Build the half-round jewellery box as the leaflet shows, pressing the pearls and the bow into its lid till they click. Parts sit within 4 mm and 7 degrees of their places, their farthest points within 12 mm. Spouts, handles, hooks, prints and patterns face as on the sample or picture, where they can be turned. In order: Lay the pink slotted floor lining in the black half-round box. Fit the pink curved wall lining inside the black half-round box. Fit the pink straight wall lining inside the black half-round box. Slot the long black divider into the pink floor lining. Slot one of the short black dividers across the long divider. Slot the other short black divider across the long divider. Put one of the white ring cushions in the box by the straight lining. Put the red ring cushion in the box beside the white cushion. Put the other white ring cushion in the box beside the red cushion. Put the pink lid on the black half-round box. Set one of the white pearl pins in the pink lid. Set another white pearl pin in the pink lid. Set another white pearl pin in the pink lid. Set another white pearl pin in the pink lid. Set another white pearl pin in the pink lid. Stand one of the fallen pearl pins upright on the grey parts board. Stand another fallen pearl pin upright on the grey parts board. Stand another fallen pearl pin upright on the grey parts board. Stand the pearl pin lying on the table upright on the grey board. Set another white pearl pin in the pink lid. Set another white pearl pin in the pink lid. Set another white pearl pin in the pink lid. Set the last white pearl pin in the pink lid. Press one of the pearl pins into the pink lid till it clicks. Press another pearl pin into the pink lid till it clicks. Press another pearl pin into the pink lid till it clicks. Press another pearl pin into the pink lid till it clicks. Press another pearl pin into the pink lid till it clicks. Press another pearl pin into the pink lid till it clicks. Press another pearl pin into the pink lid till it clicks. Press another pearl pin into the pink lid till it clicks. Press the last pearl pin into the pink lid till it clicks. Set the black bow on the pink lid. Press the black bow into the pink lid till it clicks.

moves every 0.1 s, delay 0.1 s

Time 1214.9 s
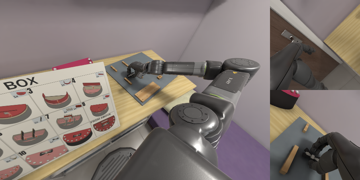C550 R508606374478595522433469568021t515529624i524565626m507565625r490541562l479539556e605542320 L332542258501600499535499406096t515513623i523396625m506394626r490460566l479461559e386535192 E453543

R500501499t500505499i499497499r499501498l500501498
hold
hold
hold
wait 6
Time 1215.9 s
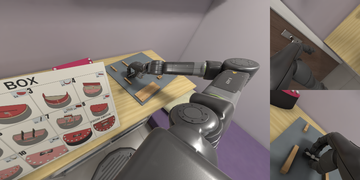C550 R508606374478595522433469568020t515530624i524565625m507565625r490541559l478541554e605542320 L332542258501600499535499406096t515513623i523396625m506394626r490460566l479461559e386535193 E453543

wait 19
R501500500
R501499500
R501498500
R500497500
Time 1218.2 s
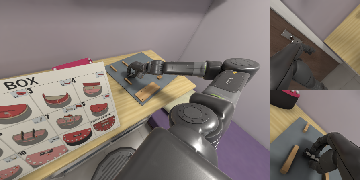C550 R508606374478595522433469568020t515530624i524565625m507565625r490541559l478541554e605542320 L332542258501600499535499406096t515513623i523396625m506394626r490460566l479461559e386535192 E453543

R500496500498500498500
R499496500496500496500
R498496501493500493500
R497497502491500492500
